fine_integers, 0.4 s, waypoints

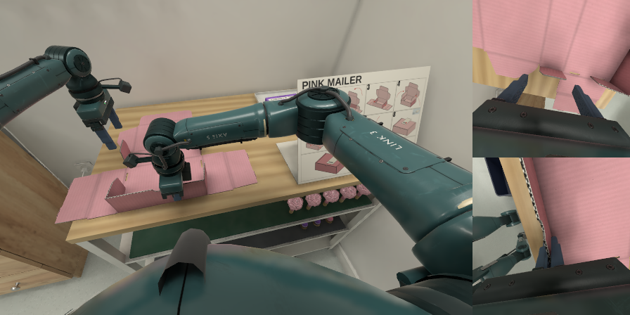R 414 90 891, 0 9 -100, 100 3 1, 3. L 609 258 975, 0 0 -100, -100 -4 0, 88. Base. Head -11 47. Camera 107 -16 1343, 67 -14 -73, -20 -98 0
41352,8960,89063,-21397,-22125,-1055,258,60919,25830,97543,22668,-21723,57,8828,0,0,0,-2004,8200

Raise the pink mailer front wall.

41356,8955,88563,-21389,-22051,-1002,0,60943,25817,90548,22667,-21720,53,8828,8,7,2,-2002,8199
